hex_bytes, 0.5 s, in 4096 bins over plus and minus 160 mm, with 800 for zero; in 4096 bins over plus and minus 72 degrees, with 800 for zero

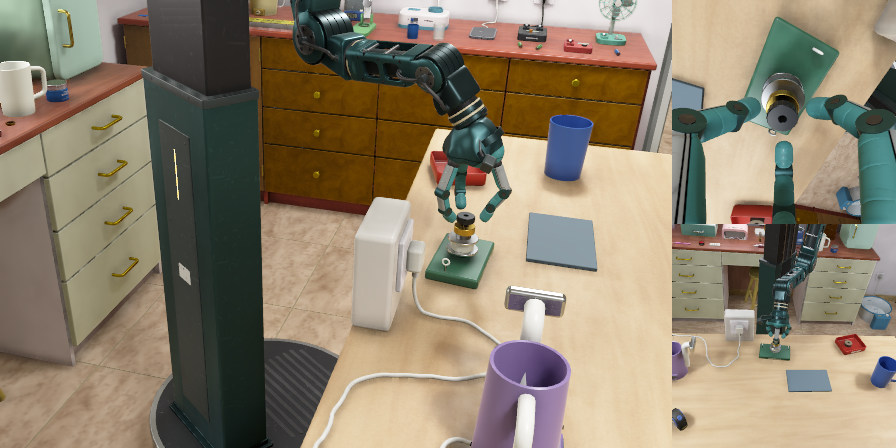R 232 531 1098, 0 100 0, -90 0 44, 48, tips 0 -33 152, 27 16 152, -28 16 152. Base. Camera 638, 1 46 89, 100 -2 0

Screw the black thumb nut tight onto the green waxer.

75DA0F5159838827A38C08007C97F583A81D8007D281E800800800800
